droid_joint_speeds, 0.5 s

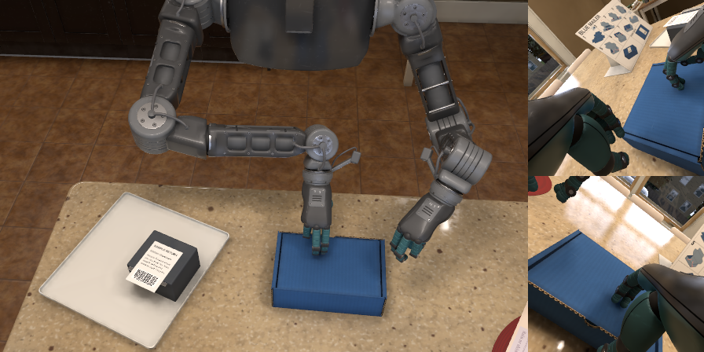R joints 70 13 -98 108 34 -90 100, 425 70 91, -4 0 -100, 100 -2 -4, 62, tips 15 9 125, 23 85 125, 7 86 125, -10 41 66. L joints 11 24 2 118 -131 90 156, 498 248 159, 5 -4 -100, -74 67 -6, 20, tips 15 -30 124, 24 -64 125, 6 -65 125, -10 -40 66. Torso joints 485. Base. Camera 1222 31 1150, -67 -7 -74, -8 100 -2

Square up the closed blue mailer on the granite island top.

[0.08, 0.10, -0.37, 0.36, -0.67, -0.26, 0.36, 0.37, 0.000, 0.000, 0.000, 0.000, 0.000, 0.000, 0.000, -0.002, 0.002, 0.000, 0.000, 0.000, 0.01, -0.13, -0.23, -0.13, -0.22, -0.19, 0.02, 0.79, 0.000, 0.000, 0.000, 0.000, 0.000, 0.000, 0.000, 0.000, 0.000, 0.000, 0.000, 0.000, 0.000, 0.000, 0.000, 0.000]
